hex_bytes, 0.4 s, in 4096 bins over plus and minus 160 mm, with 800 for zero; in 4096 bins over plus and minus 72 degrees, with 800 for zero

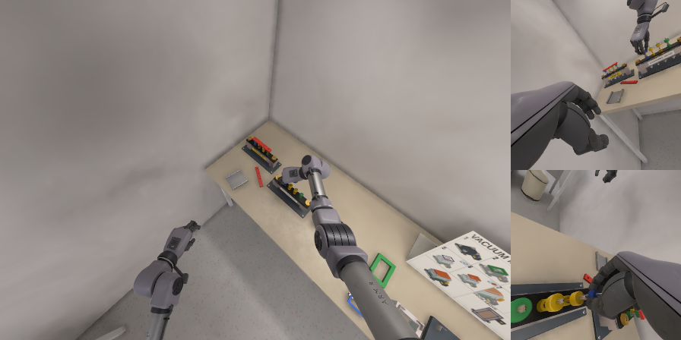R 164 831 375, -4 96 27, -100 -1 -8, 12, tips 15 33 124, 21 58 126, 5 60 125, -12 43 56, -28 41 51. L -256 760 99, 9 94 33, -24 34 -91, 38, tips 15 -20 125, 23 -73 125, 5 -73 125, -11 -40 66, -27 -37 59. Base. Head 0 62. Camera 968, 0 88 47, 100 0 0

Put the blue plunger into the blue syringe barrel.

8157FD82E800800800FF98008008008008008008008008008008008008008008008008008008008008009B4800800800800800800800800800800800800800800800800800800800800
